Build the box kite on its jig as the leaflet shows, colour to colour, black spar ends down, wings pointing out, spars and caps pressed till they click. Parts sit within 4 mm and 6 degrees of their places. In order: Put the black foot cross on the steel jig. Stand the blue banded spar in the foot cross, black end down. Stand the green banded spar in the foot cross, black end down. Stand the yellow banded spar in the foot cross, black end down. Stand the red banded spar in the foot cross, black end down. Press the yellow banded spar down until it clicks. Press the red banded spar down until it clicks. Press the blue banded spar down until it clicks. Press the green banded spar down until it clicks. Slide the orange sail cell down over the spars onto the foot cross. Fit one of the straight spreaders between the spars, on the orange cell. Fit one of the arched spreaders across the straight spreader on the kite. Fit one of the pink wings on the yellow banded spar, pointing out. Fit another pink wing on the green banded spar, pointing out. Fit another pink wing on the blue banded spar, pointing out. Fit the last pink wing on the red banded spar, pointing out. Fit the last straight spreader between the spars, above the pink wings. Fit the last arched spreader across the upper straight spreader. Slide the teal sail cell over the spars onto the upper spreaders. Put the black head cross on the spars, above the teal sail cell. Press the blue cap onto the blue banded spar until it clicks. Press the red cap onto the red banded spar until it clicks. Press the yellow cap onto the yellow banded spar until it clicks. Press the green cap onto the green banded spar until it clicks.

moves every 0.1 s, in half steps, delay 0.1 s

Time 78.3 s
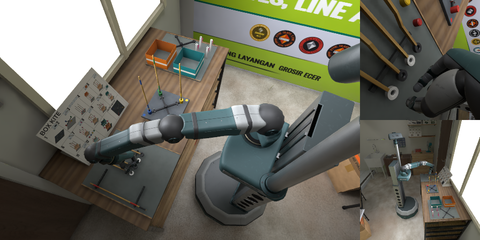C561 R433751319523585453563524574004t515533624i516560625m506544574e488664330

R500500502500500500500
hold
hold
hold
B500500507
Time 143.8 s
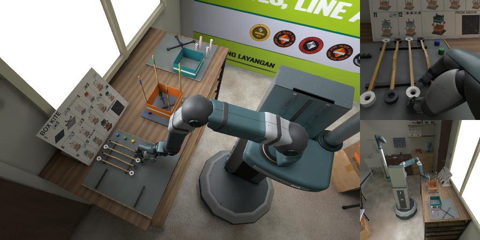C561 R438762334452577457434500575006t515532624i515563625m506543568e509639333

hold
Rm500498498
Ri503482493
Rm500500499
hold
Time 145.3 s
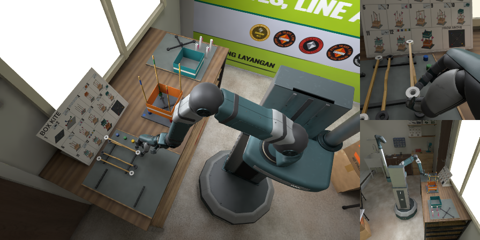C561 R441745342449576460438500579004t515532624i515562625m506540564e516624336

R531422572499516502500
R523442556499512502500
R515462539500508500500
R507480520500504500500
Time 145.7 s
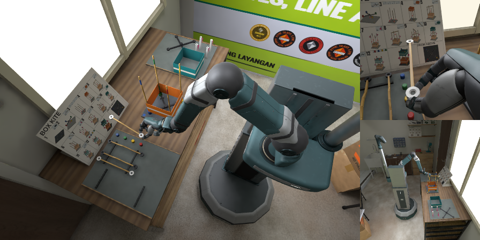C561 R447730355444575465447500585004t515532624i515562625m506540564e527611341

hold
hold
hold
B504500497
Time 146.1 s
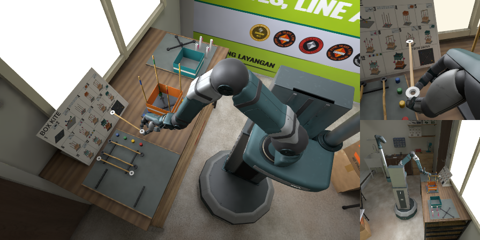C561 R448727359443575467449500586004t515532624i515562625m506540564e529609342

B516500488
B532499477
R499502498 B545499466
B552498462
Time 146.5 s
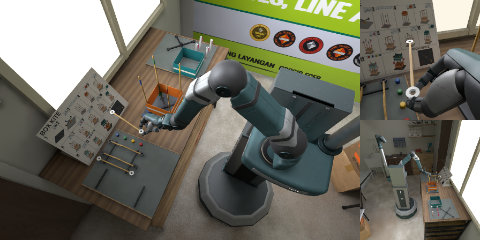C561 R446727358442575468452500588004t515532624i515562625m506540564e527609338

B552498462
B545499467
B532499478
B516500489
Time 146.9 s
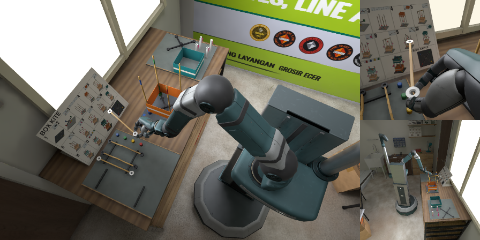C561 R439727355439576475461499592004t515532624i515562625m506540564e517609327

R502498502
hold
hold
hold
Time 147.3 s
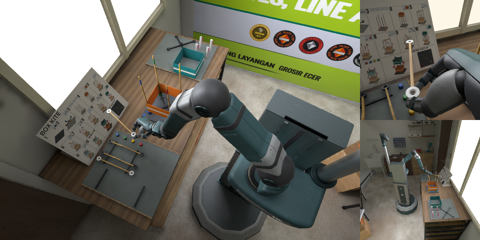C561 R438727355439575476463500593004t515532624i515562625m506540564e516609325

hold
hold
R511476507500502500500
R525450515500506502500
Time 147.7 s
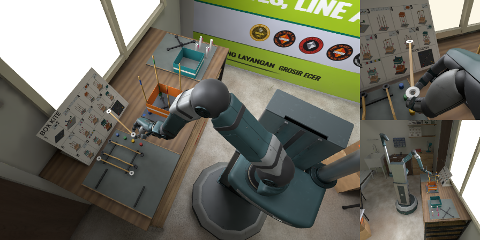C561 R438727355439575476463500593004t515532624i515562625m506540564e516609325

R540420524500508502500
R551404529500510502500
R557394536500512502500
R559390538500514502500
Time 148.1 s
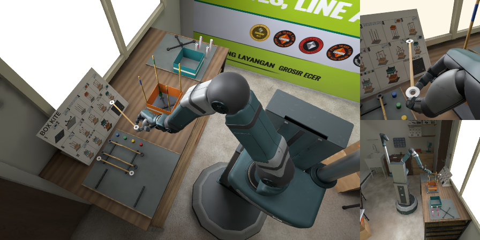C561 R445712359437575479468499595004t515532624i515562625m506540564e527599322

R560392542502516504500
R562394546502516504500
R563400553502518504500
R567410557502520502500
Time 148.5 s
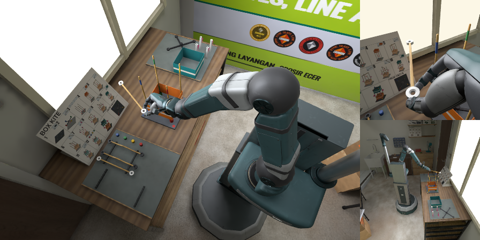C561 R457690368433573487479498598004t515532624i515562625m506540564e548587313

R566430563500522502500
R566452567498522500500
R563478573496522500500
R559496572496522500500
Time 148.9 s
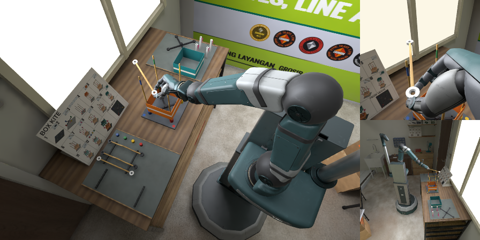C561 R471675380430572497493498600004t515532624i515562625m506540564e561584306

R545510557496518500500
R528514537498510500500
R514510518
hold
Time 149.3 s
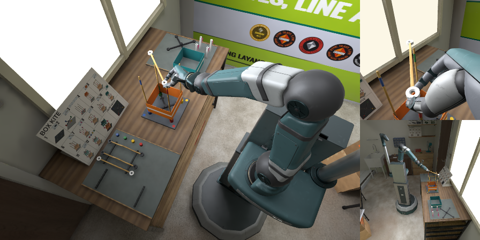C561 R479675391430572503505501600004t515532624i515562625m506540564e561584308

hold
R502500502500500500500
hold
hold
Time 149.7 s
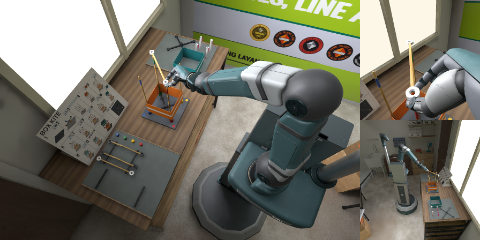C561 R480676392430572504506501600004t515532624i515562625m506540564e561584309

R502510500
R502520500
R502522500
R500518500
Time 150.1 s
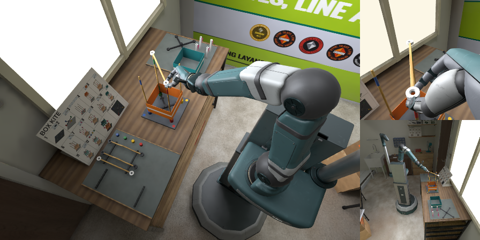C561 R480678392430572504506501600004t515532624i515562625m506540564e560584310

R500516498500500500500
R500516500
R500518500
R500520500
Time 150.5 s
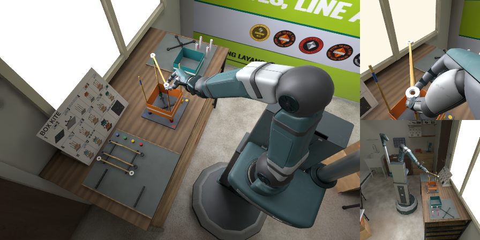C561 R480681392430572504506501600004t515532624i515562625m506540564e558585312

R500514500
hold
hold
hold
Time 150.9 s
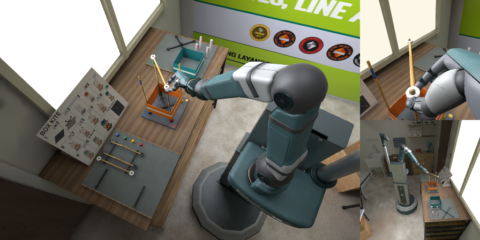C561 R480684392430572504506501600004t515532624i515562625m506540564e557585314

R500520500
R500540500
R500552500
R500552500
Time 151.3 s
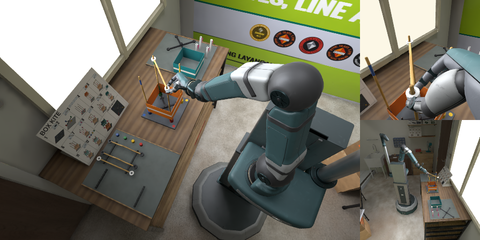C561 R481688392430572504506501600004t515532624i515562625m506540564e554586316

R500552500
R500552500
R500554500
R502554500498500498500
